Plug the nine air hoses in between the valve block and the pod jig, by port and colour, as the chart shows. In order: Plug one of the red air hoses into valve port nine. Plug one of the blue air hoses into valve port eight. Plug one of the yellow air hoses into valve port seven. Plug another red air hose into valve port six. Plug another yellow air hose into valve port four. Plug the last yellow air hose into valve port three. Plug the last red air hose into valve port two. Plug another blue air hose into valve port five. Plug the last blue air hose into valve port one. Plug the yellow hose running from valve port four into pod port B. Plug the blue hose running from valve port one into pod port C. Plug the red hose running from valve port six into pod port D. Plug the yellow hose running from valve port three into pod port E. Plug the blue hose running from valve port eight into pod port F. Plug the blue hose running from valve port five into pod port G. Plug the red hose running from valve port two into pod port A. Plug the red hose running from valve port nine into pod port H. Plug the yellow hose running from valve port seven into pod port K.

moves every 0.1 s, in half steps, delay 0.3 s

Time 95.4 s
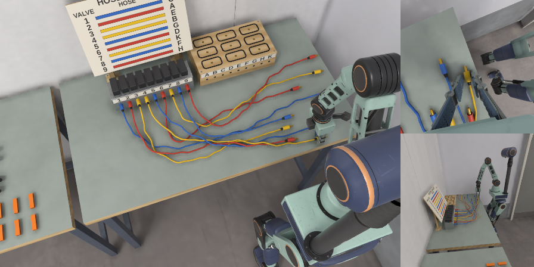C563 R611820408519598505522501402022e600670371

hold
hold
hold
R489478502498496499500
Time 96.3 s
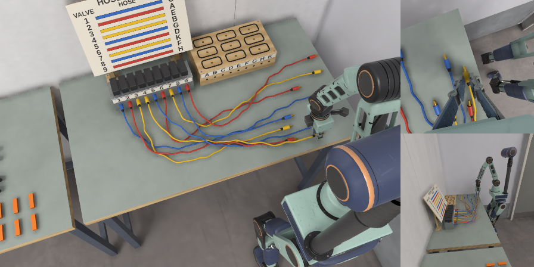C563 R607813409520598506528500404015e601668366

R394444549500448500500
R390460553500448500500
R388472554503446499500
R386480558503446499500
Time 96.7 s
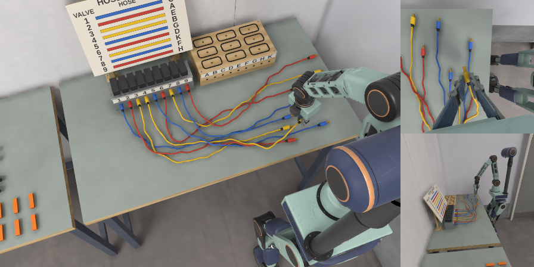C563 R588796417517598514562500421015e602664353

R386492559502448501500
R390502561501450503500
R389510563504448501500
R393518564504448501500
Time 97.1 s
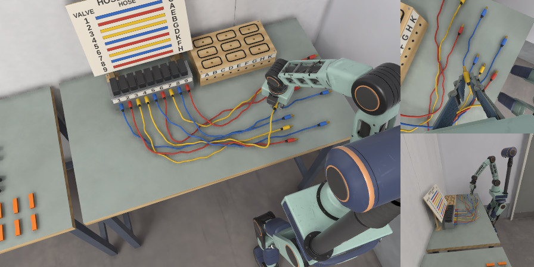C563 R563790429513597520587499452015e596666359

R394528567503446503500
R398536568505446504500e471552577
R405548570505448504500
R414556569503452503500
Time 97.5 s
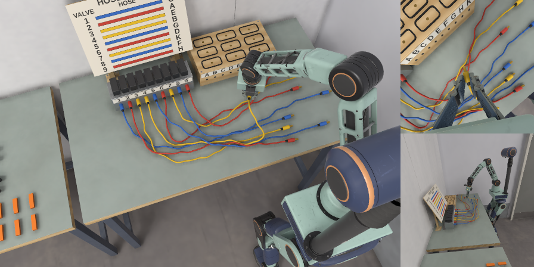C563 R539793443504597524599499488015e588673373

R434558560503464503500
R456554546503480503500
R476542532
R490530522
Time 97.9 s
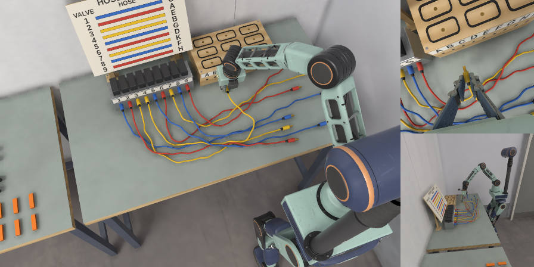C563 R519803457494597525597499525015e581687391

R496516511502500501500
R498508506
hold
hold
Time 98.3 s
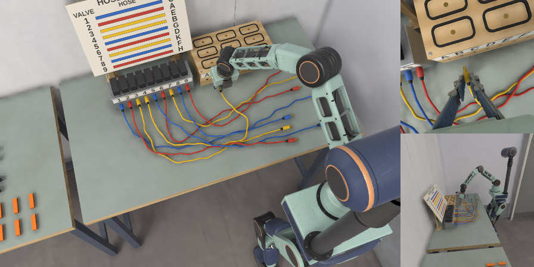C563 R515812464492596526595500531015e577696398

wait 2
R499500510
R496500522
R494502528
R493500527
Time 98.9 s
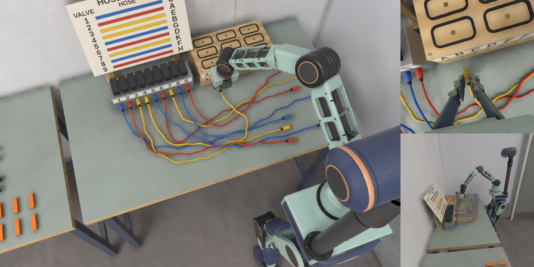C563 R514812464492596526595500531015e576697399

R495500521
R493500519501500503500
R494500517
R496500518
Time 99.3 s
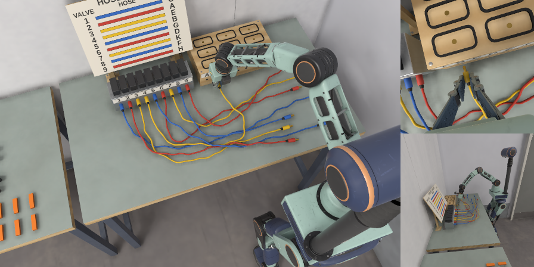C563 R513812469492596526595500531015e576700401

R497500514
hold
hold
R501502503
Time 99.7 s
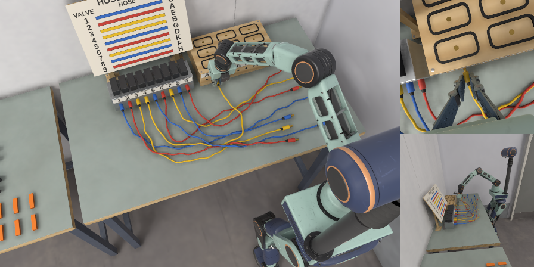C563 R512812472491596525595500531015e575703403

R503502497
R504504495
R503506497
R502506501
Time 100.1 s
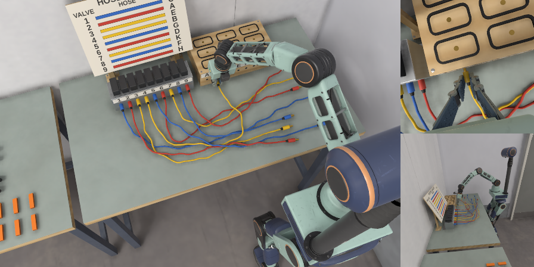C563 R512812472491596526595501531015e576702403

R500506506
R498506512
R496506518
hold
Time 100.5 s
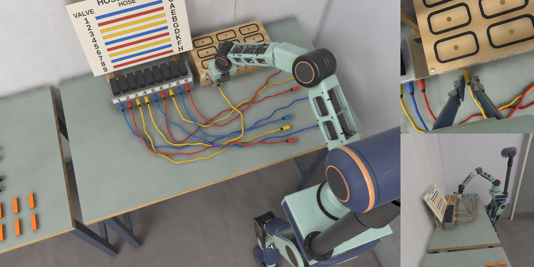C563 R512812471490596527595501531015e576702402

hold
hold
R501506504
R503506497
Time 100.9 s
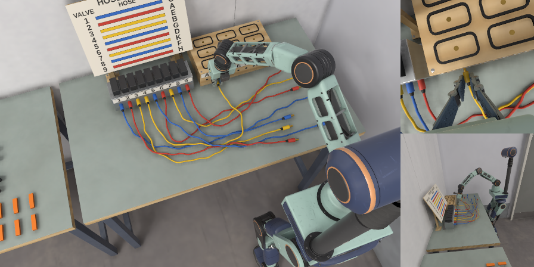C563 R512812472491596526595500531015e575703403

R504508495
R503508497
R502508501
R501508504
R499508510
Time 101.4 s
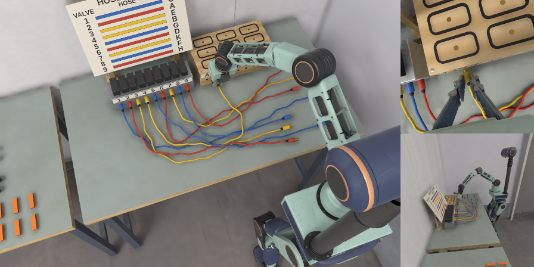C563 R512812472490596527595501531015e576701402

R497508516
hold
hold
R497500514492500497500
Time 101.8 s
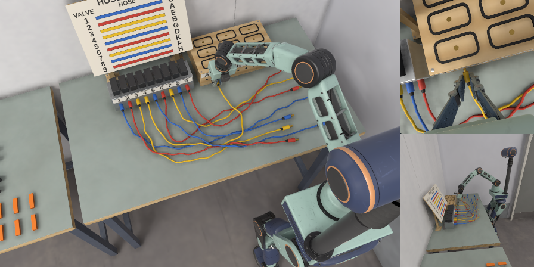C563 R512812472491596527595501531015e575702402

R496494511487500495500
R494494517491500497500
R493496521
R491498525
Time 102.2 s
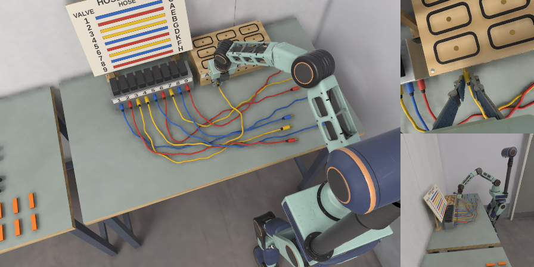C563 R512812472492597523595500531015e575704404

R492498529
R492498529
R494498517
R498498506
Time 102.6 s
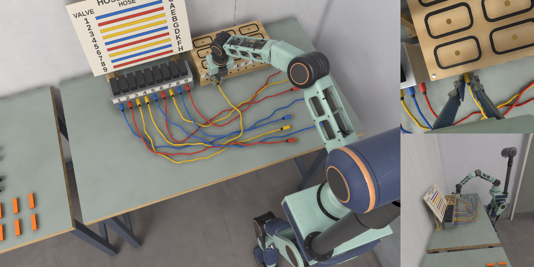C563 R512812474495598517595500531015e574709406

R502498494e515480495
R503498492
hold
hold
